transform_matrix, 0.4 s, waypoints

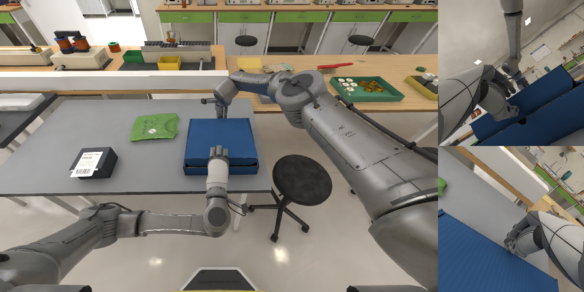R 826 -4 50, -4 0 -100, 100 0 -4, 0, tips 18 48 134, 25 59 135, 7 56 136, -12 55 131. L 524 -9 104, 84 0 -54, -54 0 -84, 30, tips 15 -28 134, 25 -74 135, 7 -74 136, -12 -74 131. Base. Head 0 49. Camera 133 1 623, 66 0 -75, 0 -100 0
right matrix: -0.005 0.999 -0.036 0.826 1.000 0.005 0.003 -0.004 0.003 -0.036 -0.999 0.050; gripper: 0.000; thumb: 0.018 0.048 0.134; index: 0.025 0.059 0.135; middle: 0.007 0.056 0.136; ring: -0.012 0.055 0.131
left matrix: 0.000 -0.545 0.839 0.524 -1.000 -0.002 -0.001 -0.009 0.002 -0.839 -0.545 0.104; gripper: 0.030; thumb: 0.015 -0.028 0.134; index: 0.025 -0.074 0.135; middle: 0.007 -0.074 0.136; ring: -0.012 -0.074 0.131
base: 0.000 0.000 0.000
head: 0.001 0.850

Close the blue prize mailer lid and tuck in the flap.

right matrix: -0.006 0.999 -0.035 0.826 1.000 0.006 0.002 -0.004 0.002 -0.035 -0.999 0.048; thumb: 0.019 0.052 0.132; index: 0.025 0.055 0.134; middle: 0.006 0.052 0.134
left matrix: 0.003 -0.536 0.844 0.526 -1.000 -0.003 0.002 -0.008 0.002 -0.844 -0.536 0.093; gripper: 0.028; thumb: 0.015 -0.029 0.134
